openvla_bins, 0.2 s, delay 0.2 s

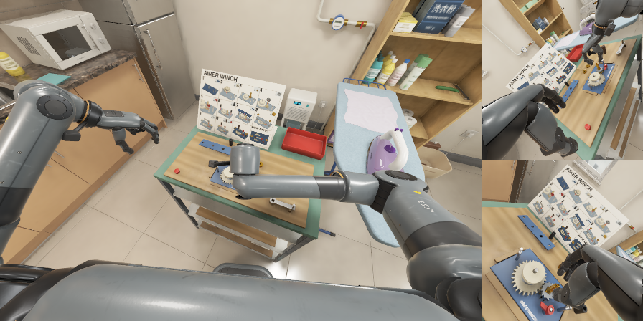R 5 30 619, 0 61 79, 12 -79 61, 24, tips 17 27 124, 25 67 124, 6 67 124, -13 40 66. L -320 -53 522, 0 61 79, -76 51 -40, 62, tips 17 -7 124, 27 -86 125, 6 -86 125, -13 -40 67. Camera 614, 0 -61 -79

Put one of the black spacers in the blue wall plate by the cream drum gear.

128 134 137 128 128 128 63 128 128 128 128 128 128 128 128 128 128 128 128 128 128 128 128 128 128 167 128 128 128 128 128 128 128 128 128 128 128 128
